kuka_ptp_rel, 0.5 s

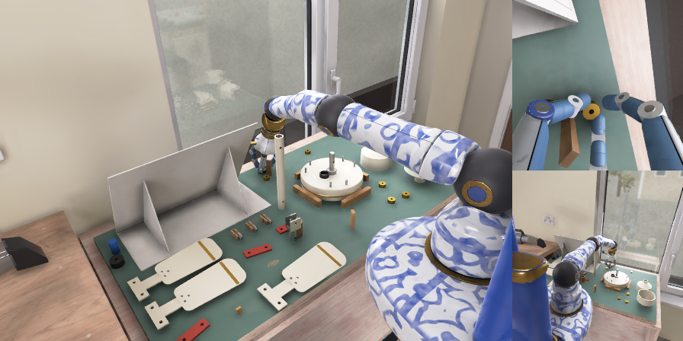R joints -7 81 -37 37 51 54 23, 784 -22 43, 31 9 -95, 68 -71 16, 19, tips 0 -18 146, 13 8 144, -16 11 147. Torso joints 566. Base. Camera -172 625 733, 72 -47 -52, -58 -81 -8

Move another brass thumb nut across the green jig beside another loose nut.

PTP_REL {A1 -1.71, A2 -7.39, A3 -1.88, A4 6.97, A5 2.09, A6 2.87, A7 -7.60}
GRIP(4.8)
